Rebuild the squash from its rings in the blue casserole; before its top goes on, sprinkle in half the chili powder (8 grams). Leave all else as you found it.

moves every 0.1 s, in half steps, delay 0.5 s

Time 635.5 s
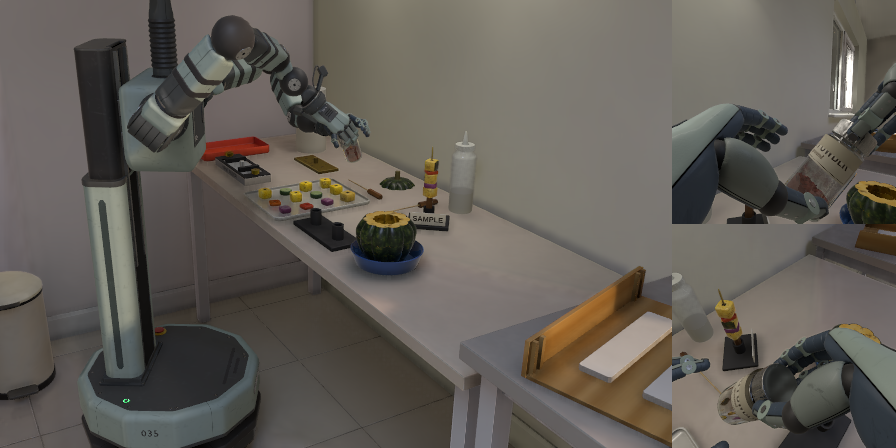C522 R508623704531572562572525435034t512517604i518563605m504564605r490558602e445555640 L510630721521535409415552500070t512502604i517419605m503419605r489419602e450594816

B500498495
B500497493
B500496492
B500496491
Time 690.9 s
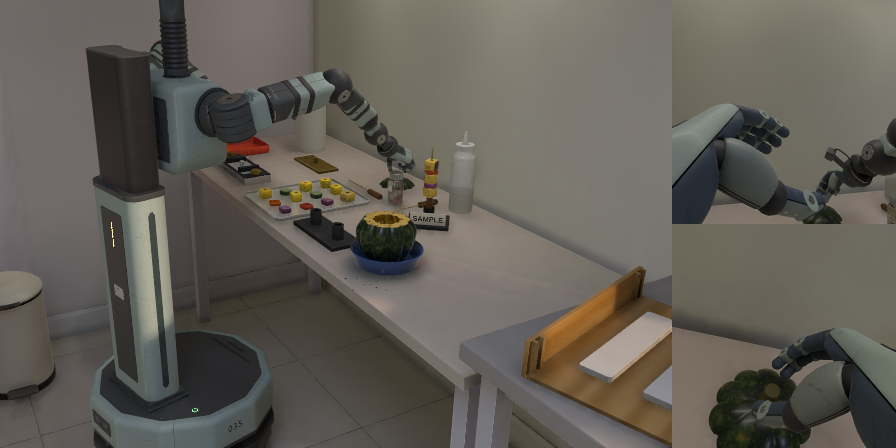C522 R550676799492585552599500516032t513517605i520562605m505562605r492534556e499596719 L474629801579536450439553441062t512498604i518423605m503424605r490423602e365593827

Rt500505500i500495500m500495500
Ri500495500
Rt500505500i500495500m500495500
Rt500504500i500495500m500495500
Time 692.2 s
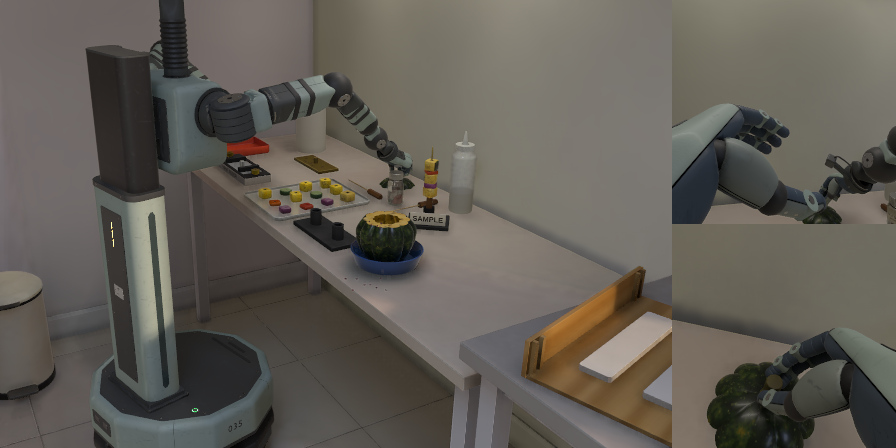C522 R551679799492585552599499516011t513526605i520549606m505550606r492534556e499598720 L474629801579536450439553441062t512498604i518423605m503424605r490423602e365593827

Rt501509497r500500498
Rr500500498
Rm499495498r500500498
R498492498t501510497r500500498
R498480498r500500498
R499464496500502500500i499495498r500501498
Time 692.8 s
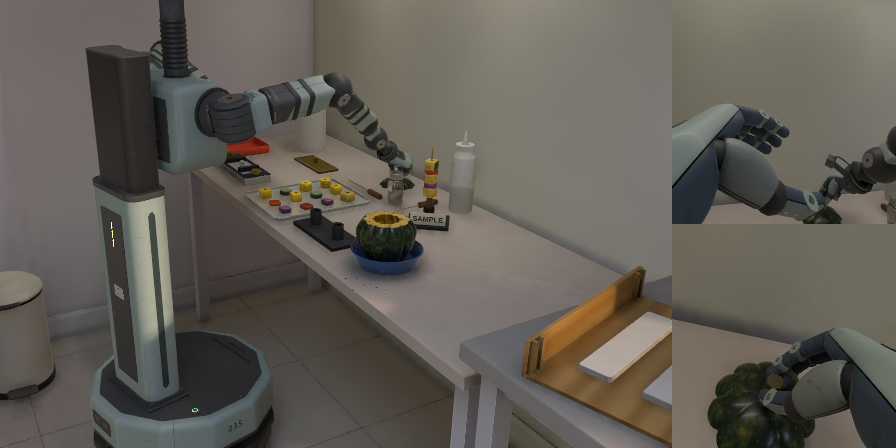C522 R550679799492585552599499516009t513528605i520549605m506550605r492534551e499598720 L474629801579536450439553441062t512498604i518423605m503424605r490423602e365593827

R498448490500504500500
R492432474500506500500r500501499
R483424455500510500500t501511496m500494497r500501499
R478422444500512500500
R477424438500514500500
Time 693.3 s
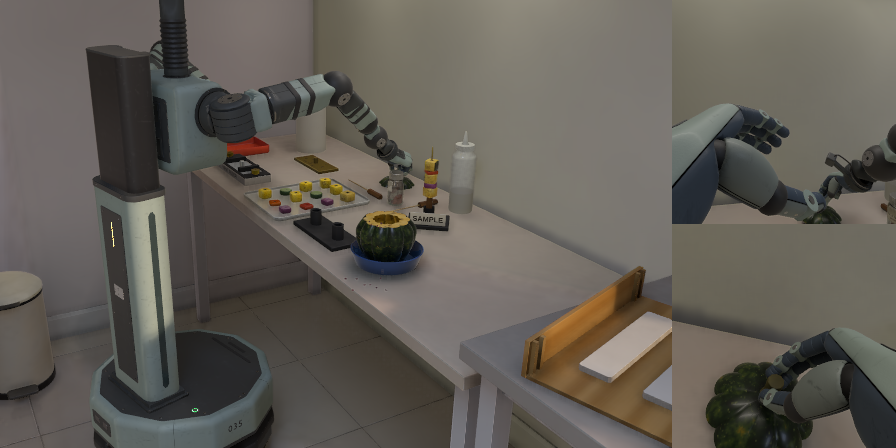C522 R550677798492585552599500515009t513528604i520549605m505550605r492534549e499595719 L474629801579536450439553441062t512498604i518423605m503424605r490423602e365593827

R478424436500514500500m500495498e494436444
R478424436500514500500
R478424436500516500500
R476424436498516502500
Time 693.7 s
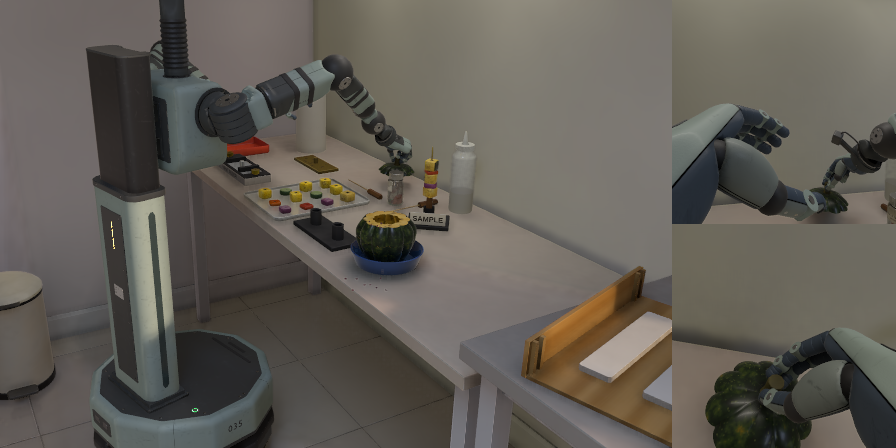C522 R548662792496585552600499509009t513528604i520549605m505550605r492536548e499579711 L474629801579536450439553441062t512498604i518423605m503424605r490423602e365593827

R476424436498514502500
R478424436500514500500
R479428438500514500500
R480434444500514500500
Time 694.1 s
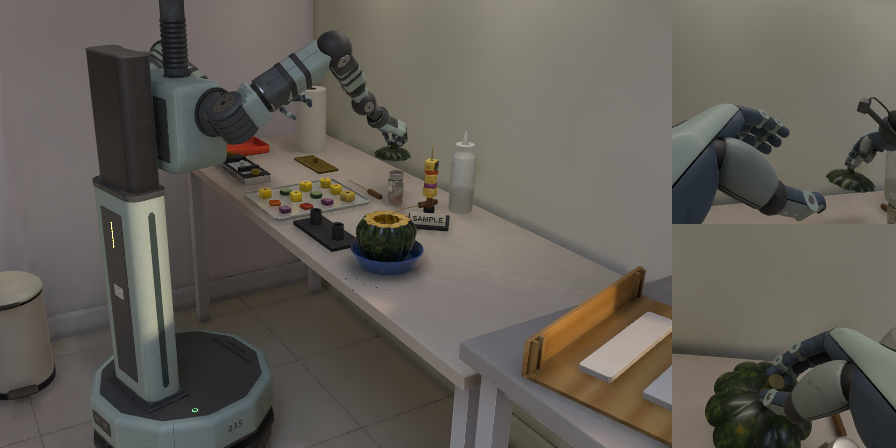C522 R544648780501585553600499500009t513528604i520549605m505550605r492536547e498568701 L474629801579536450439553441062t512498604i518423605m503424605r490423602e365593827

R485448455498512502500
R488466472498506502500
R494482485500502500500
hold
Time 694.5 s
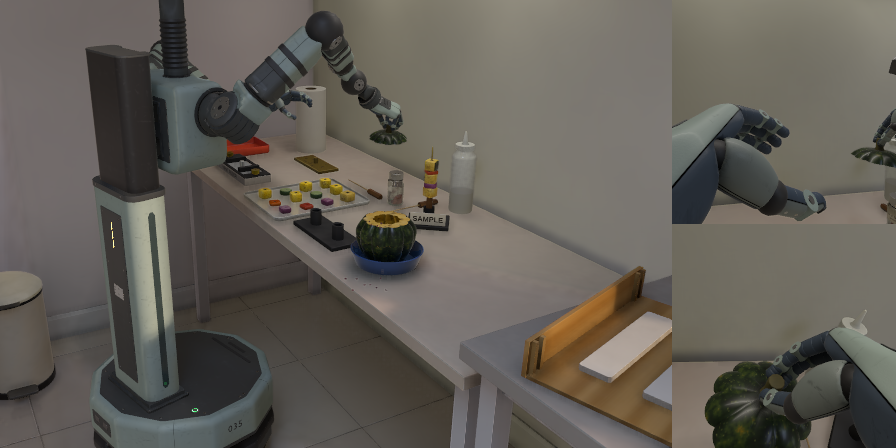C522 R539631766506585552599500488009t513528604i520549605m505550605r492536547e492556688 L474629801579536450439553441062t512498604i518423605m503424605r490423602e365593827

R498496498
hold
hold
hold
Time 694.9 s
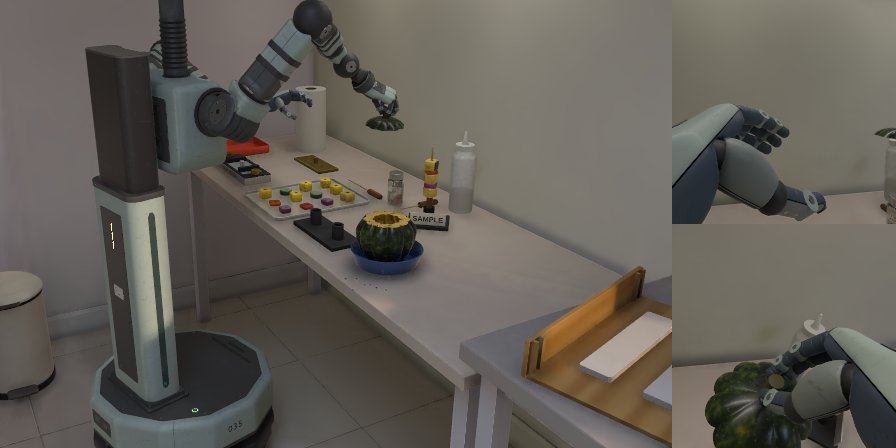C522 R536619756510585551598500480009t513528604i520549605m505550605r492536547e486549679 L474629801579536450439553441062t512498604i518423605m503424605r490423602e366593827

hold
B499500494
B498500484
B497499472
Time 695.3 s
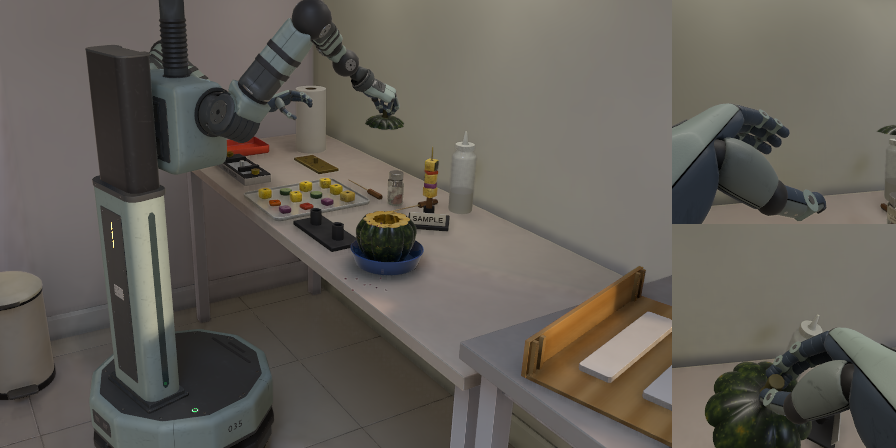C522 R536619755510585551598500480009t513528604i520549605m505550605r492536547e485549679 L474629801579536450439553441062t512498604i518423605m503424605r490423602e366593827

B496499462
B495499452
B494499443
R498498498 B493499437
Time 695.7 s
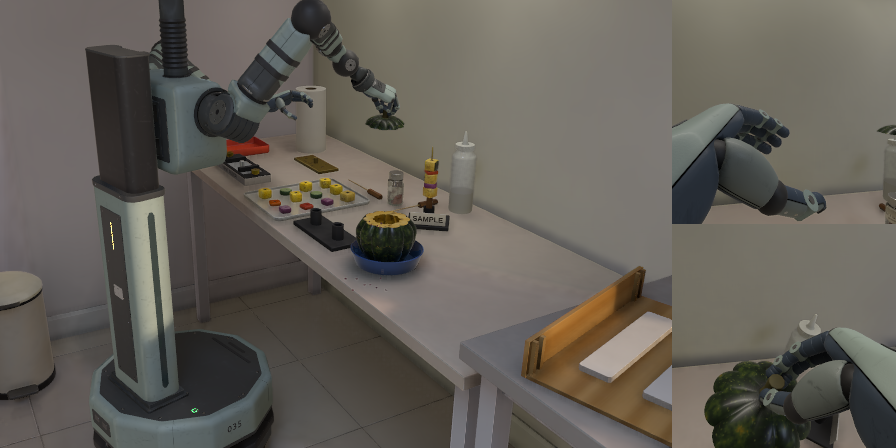C522 R536619752512585551597500478009t513528604i520549605m505550605r492536547e485549676 L476629799578536448437552442062t512498604i518423605m503424605r490423602e368593827

B492499431
B491499427
B491499424
Rt501511497m500494497 B492499424
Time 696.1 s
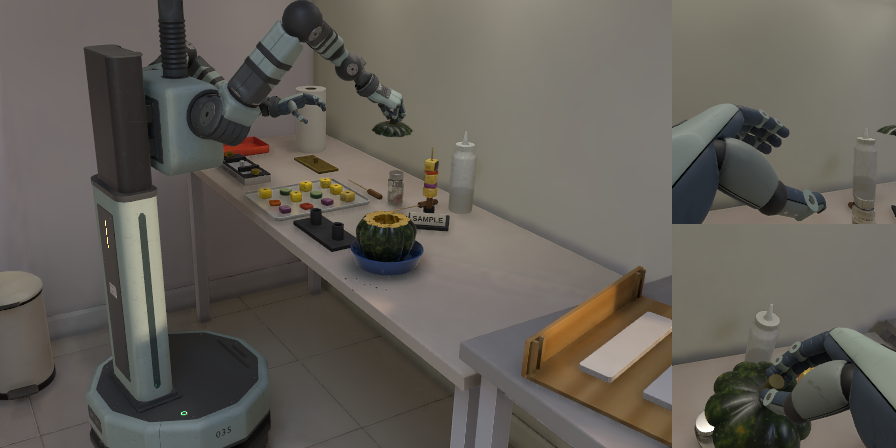C522 R541619729519585549593500464009t513528604i520549605m505550605r492536547e478549661 L487629784569536438430553452062t512498604i518423605m503424605r490423602e385593827

B492499425
B492499428
B492499432
B493499438
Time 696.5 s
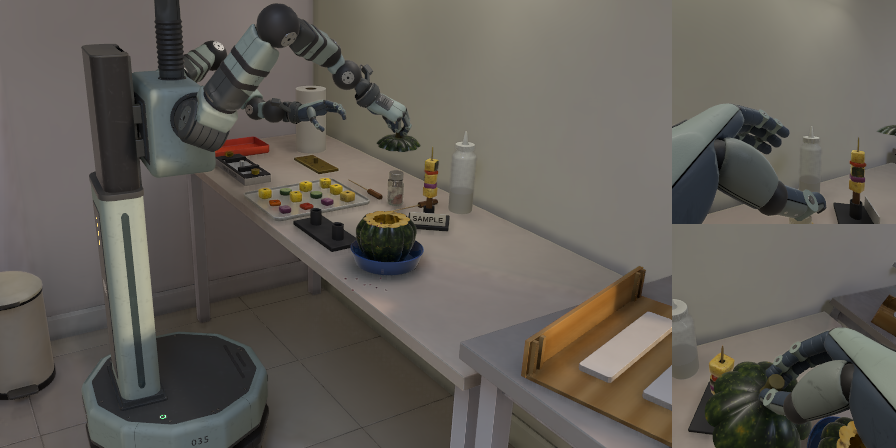C522 R541619696528585544585500447009t513528604i520549605m505550605r492536547e469549645 L499629761556536425422553466062t512498604i518423605m503424605r490423602e403593824

B494499446
B495500455
B496500465
B497500475
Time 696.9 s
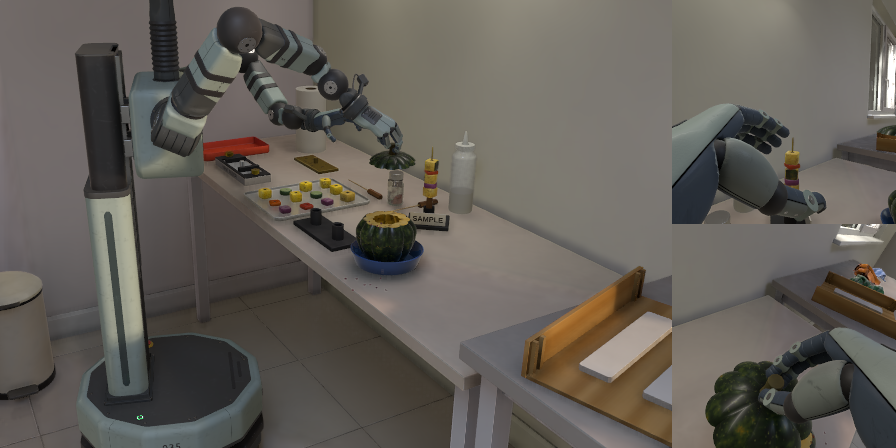C522 R533619659537585537570500429009t513528604i520549605m506550605r492536547e450549626 L507629732538536415416553485062t512498604i518423605m503424605r490423602e428593815

B499499486
hold
hold
hold
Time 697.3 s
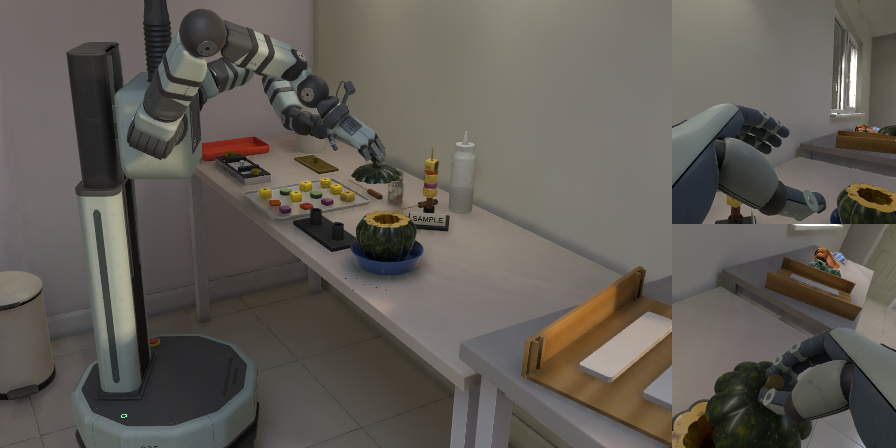C522 R522619635543585531558500419009t513528604i520549605m506550605r492536547e434549614 L508629711524536410415553499062t512498604i518423605m503424605r490423602e445593805

hold
hold
hold
hold
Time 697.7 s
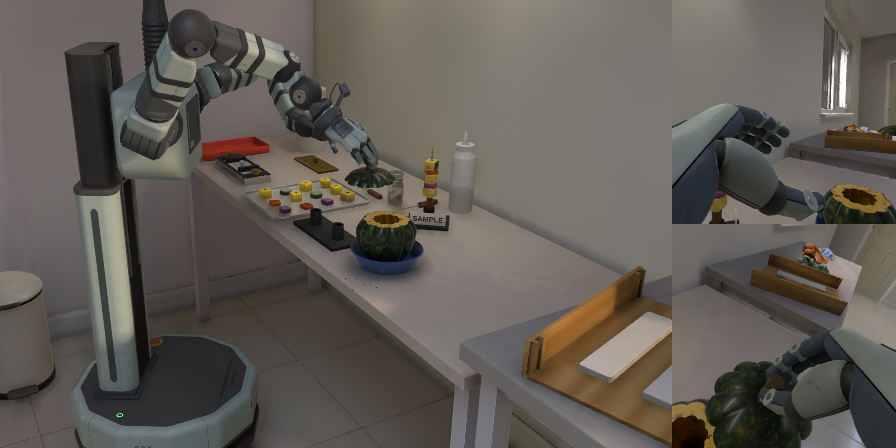C522 R519619630544585529555500417009t513528604i520549605m506550605r492536547e430549611 L508629706520536409415553502062t512498604i518423605m503424605r490423602e449593801

R499508504
R501520508
R506538515
R509554522
R510562526
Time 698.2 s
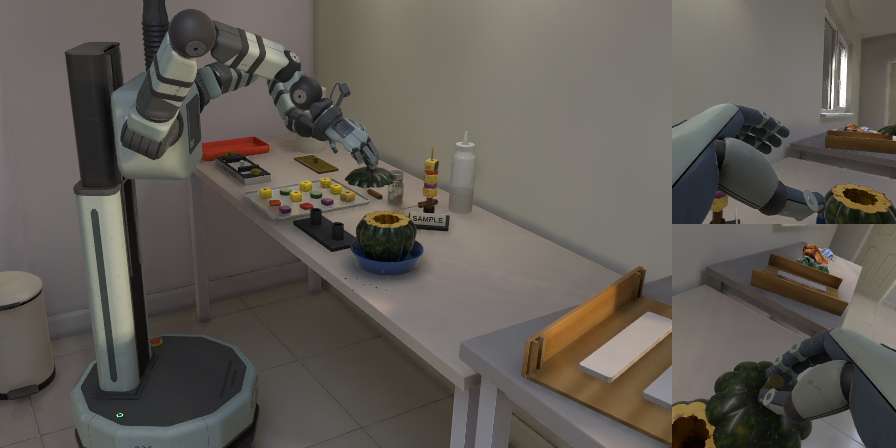C522 R519619630544585529555500417009t513528604i520549605m506550605r492536547e430549611 L508629706521536409415553502062t512498604i518423605m503424605r490423602e449593801

R510560526500498498500
R507544519
R503526509
R497510504
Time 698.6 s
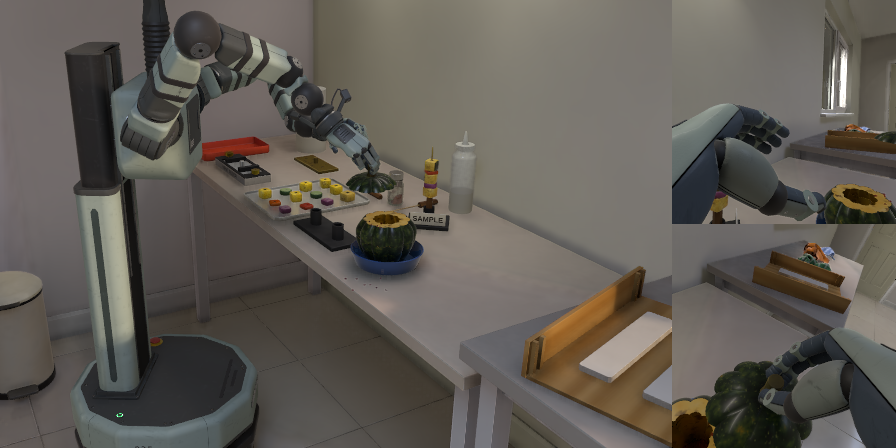C522 R521626633544585529555500417009t513528604i520549605m506550605r492536547e436552614 L508629706521536409415553502062t512498604i518423605m503424605r490423602e449593801

hold
R498498500
hold
R500498500
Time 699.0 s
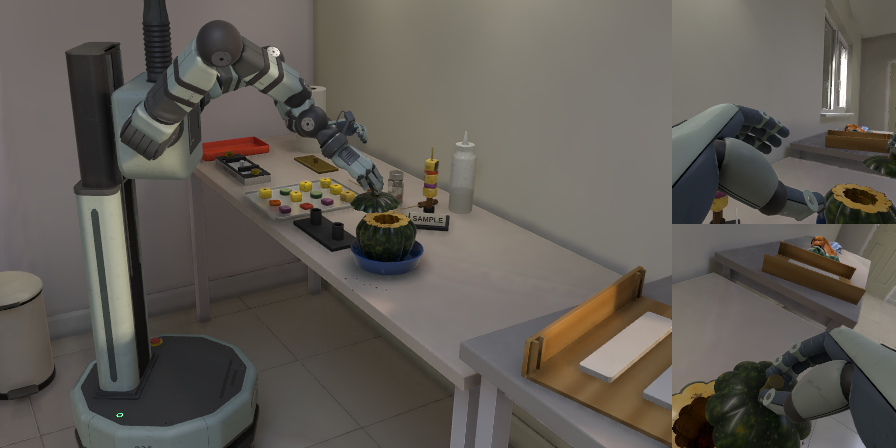C522 R523638638544585529556500417009t513528604i520549605m506550605r492536547e443556618 L508629706520536409415552502062t512498604i518423605m503424605r490423602e449593801

R505500509500500502500
R511502522498500502500
R522508540495498503500
R531514551493498505500
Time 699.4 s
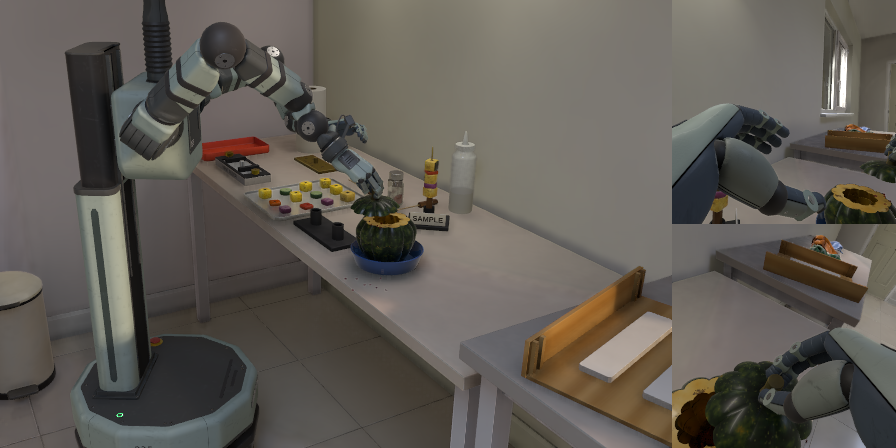C522 R523638638544585529556500417009t513528604i520549605m506550605r492536547e443556618 L508629706521536409415553502062t512498604i518423605m503424605r490423602e449593801

R527524547
R519532533498500502500
R509534518
R503532507
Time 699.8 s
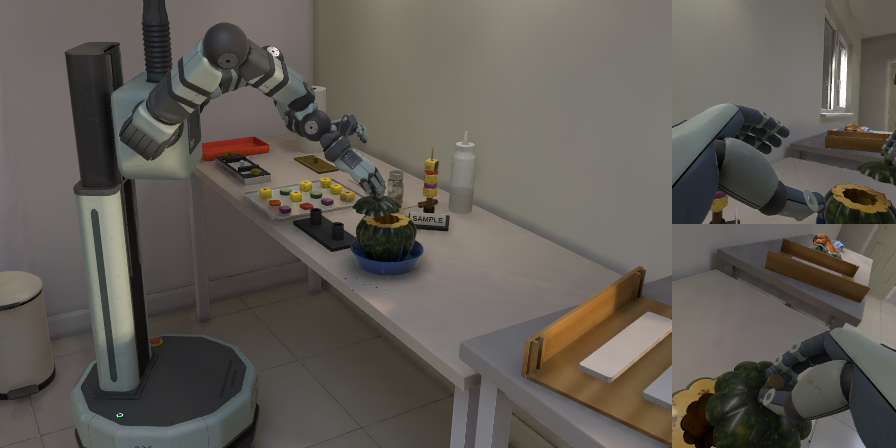C522 R525639641543586528556500417009t513528604i520549605m506550605r492536547e447557624 L508629706521536409415553502062t512498604i518423605m503424605r490423602e449593801

R498526500
R498520500
R498510500
hold
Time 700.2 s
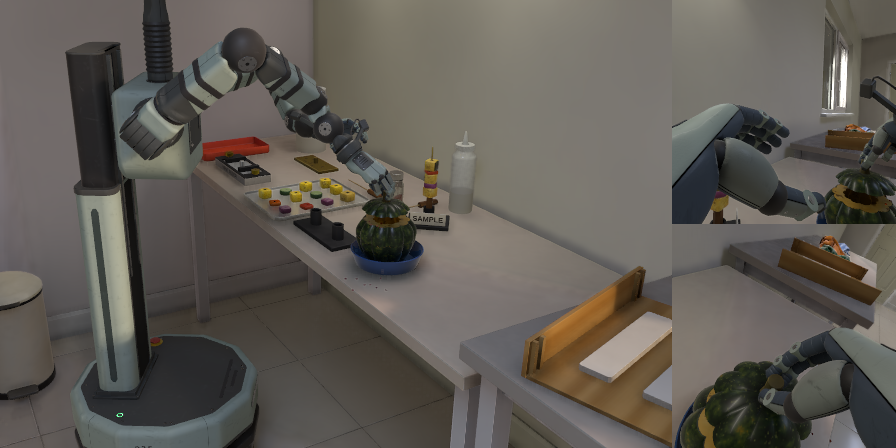C522 R531646650540588526557498418009t513528604i520549605m506550605r492536547e454562633 L508629706520536409415552502062t512498604i518423605m503424605r490423602e449593801

hold
hold
hold
Rt500510497
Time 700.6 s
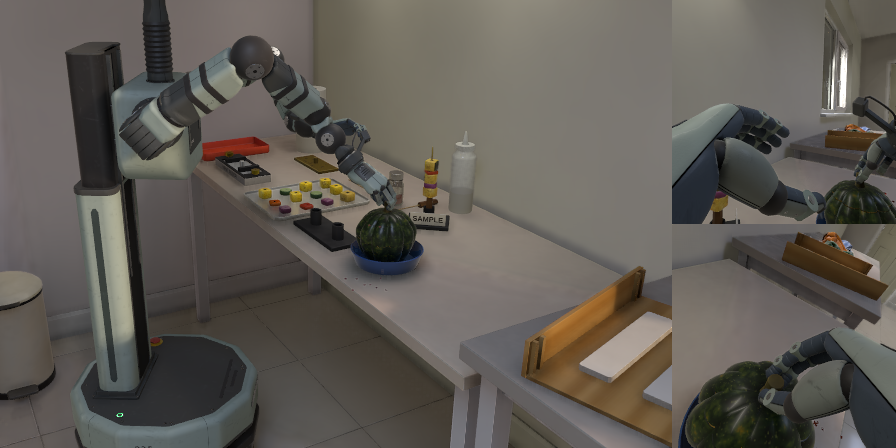C522 R532651651541588526557498418009t513528604i520549605m506550605r492536547e456564634 L508629706521536409415553502062t512498604i518423605m503424605r490423602e449593801

Rt500505499i499498500m500497499
Rt500499500i500501500m500500501
Rm500501500
hold
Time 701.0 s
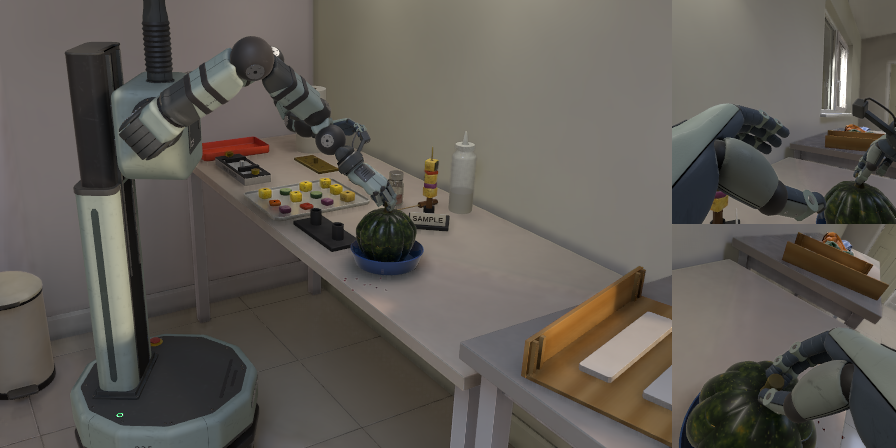C522 R532651651541588526557498418009t513528604i520549605m506550605r492536547e456565634 L508629706521536409415553502062t512498604i518423605m503424605r490423602e449593801

Rt500499500i500501500m500501500
Ri500502500m500502500
Rt500495500i500506500m500506500r500500501
R498500498t499493500i500507500m500509500r500499504
Rt499494500i500506500m500506500r500498505
Rr500498506
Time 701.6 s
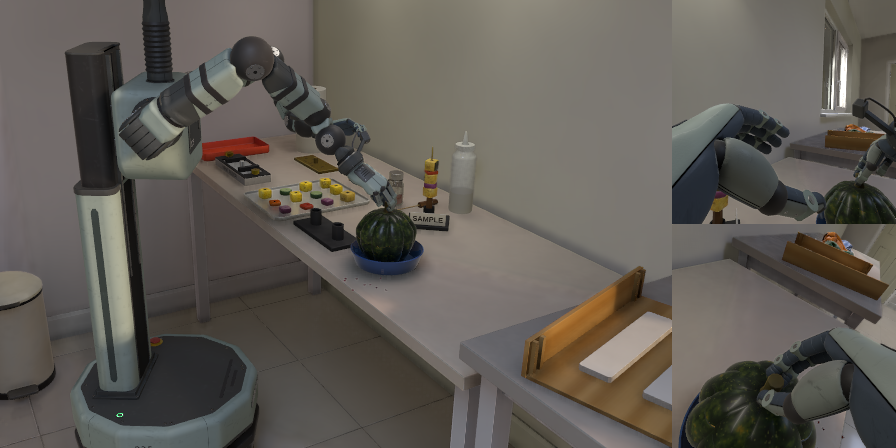C522 R532651651541588526557498418012t514526605i520551605m506551605r492536547e456565634 L508629706520536409415553502062t512498604i518423605m503424605r490423602e449593801

Rt500499500i500502500
Rr500500503
R498490500
R498480500
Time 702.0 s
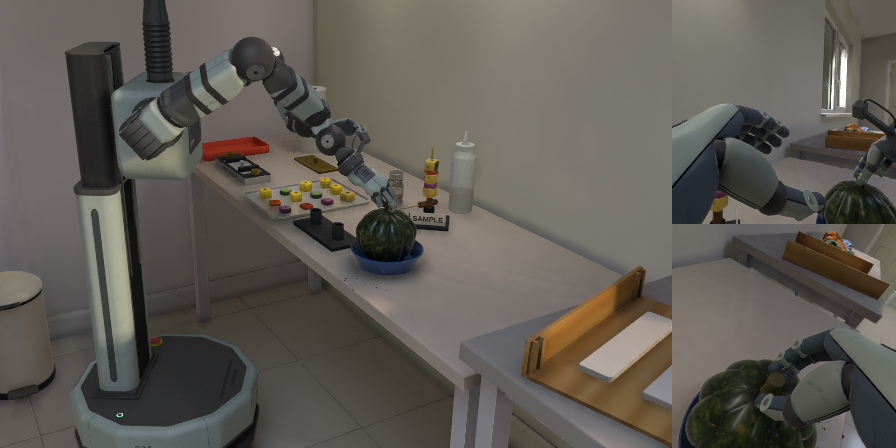C522 R532652651540588526557498418025t513520605i520557605m506559605r492535551e456565633 L508629706521536409415553502062t512498604i518423605m503424605r490423602e449593801

R496466499
R494450501
R479444505t500496500i500504500m500504500
R456446511t500493500i500507500m500507500
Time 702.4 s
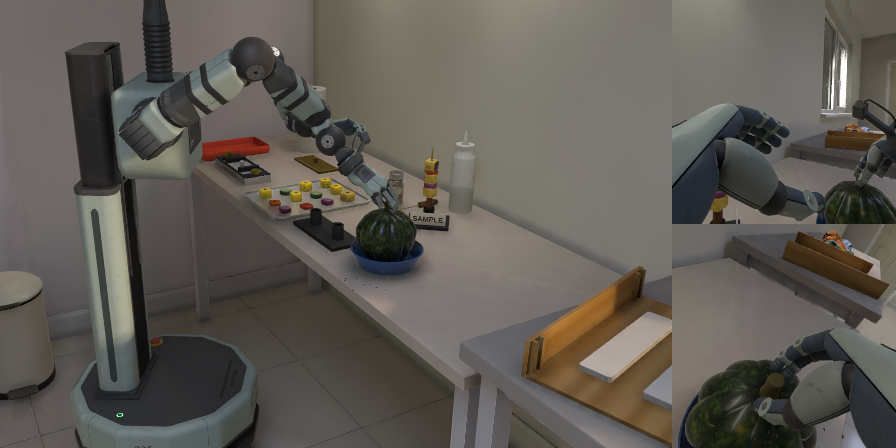C522 R532651651540588526557498418027t513519605i520559605m506559605r492534555e456564633 L508629706521536409415553502062t512498604i518423605m503424605r490423602e449593801

R441446515498500500500t500490500i500510500m500510500
R434448518t500489500i500511500m500511500
R445458516t500488500i500512500m500512500
R464472509t500488500i500512500m500512500
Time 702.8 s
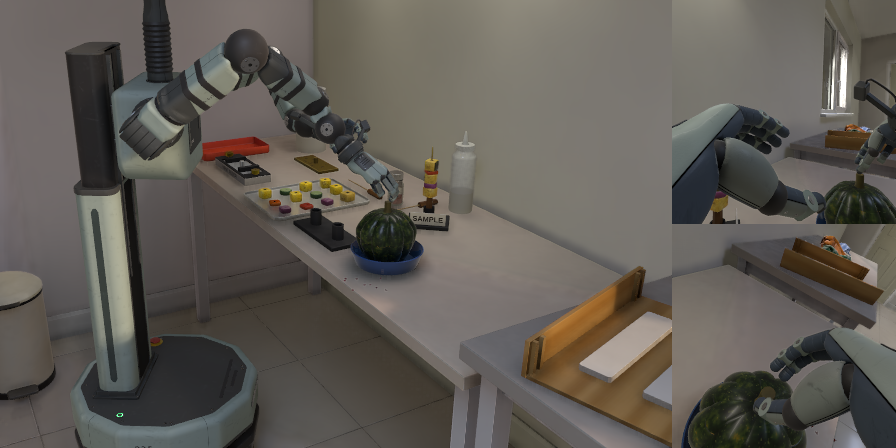C522 R531643651541588526557498418027t513519605i520559605m506559605r492534555e453561633 L508629706520536409415553502062t512498604i518423605m503424605r490423602e449593801

R481486505t500488500i500511500m500512500e491494493
R492496501t500488499i499508500m500511500
Rt500491498i500509499m499509500
Ri500506499
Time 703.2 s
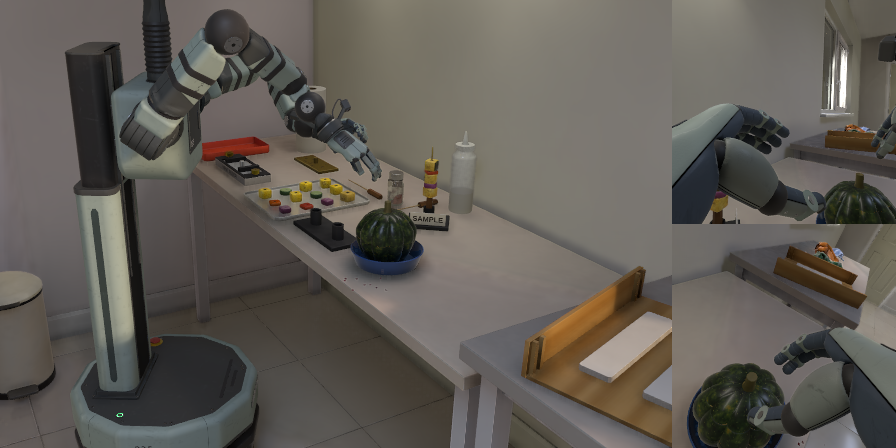C522 R517631655541588525557497418053t513507605i520573605m506573605r492534555e441550633 L508629706521536409415553502062t512498604i518423605m503424605r490423602e449593801

Rt500497499
Rm500501500
hold
hold
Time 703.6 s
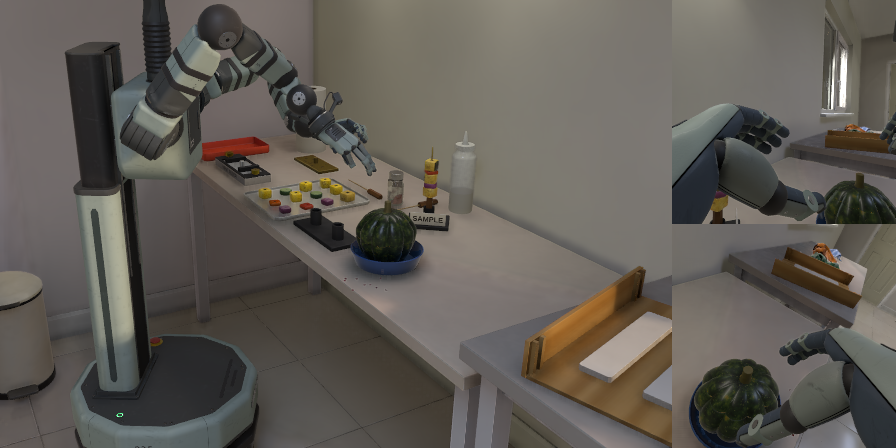C522 R515629656541588525557498418079t512493604i520584605m506585605r492534555e440549632 L508629706520536409415552502062t512498604i518423605m503424605r490423602e449593801

hold
hold
hold
hold
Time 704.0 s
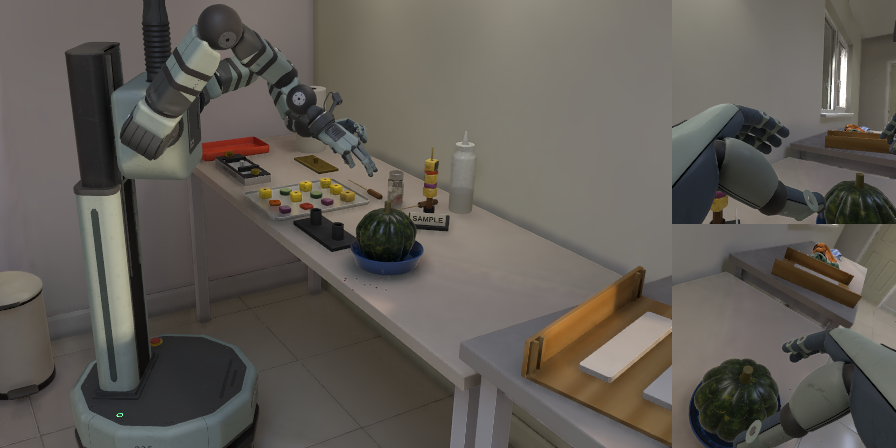C522 R515629656540588525557498418080t512489603i520589604m505589605r492534555e440549632 L508629706521536409415553502062t512498604i518423605m503424605r490423602e449593801

hold
hold
hold
hold
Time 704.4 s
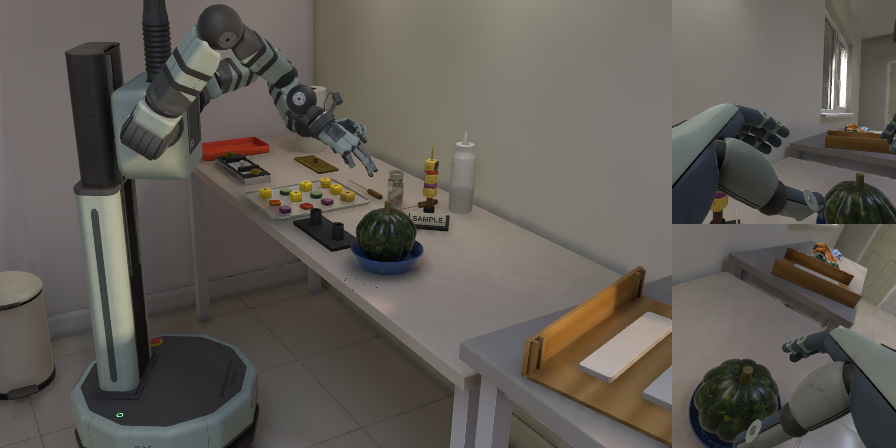C522 R515629656541588525557498418080t512489603i520589604m505589605r492534555e440549632 L508629706521536409415553502062t512498604i518423605m503424605r490423602e449593801

hold
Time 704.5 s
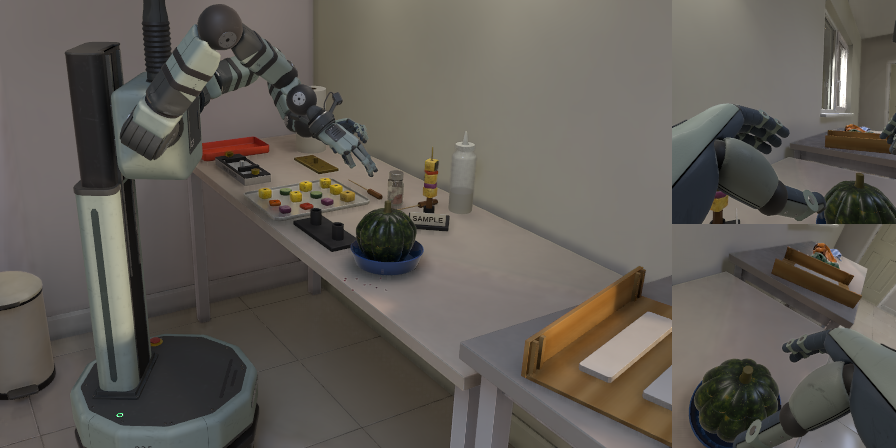C522 R515629656541588525557498418080t512489603i520589604m505589605r492534555e440549632 L508629706521536409415553502062t512498604i518423605m503424605r490423602e449593801

hold
hold
hold
hold
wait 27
done
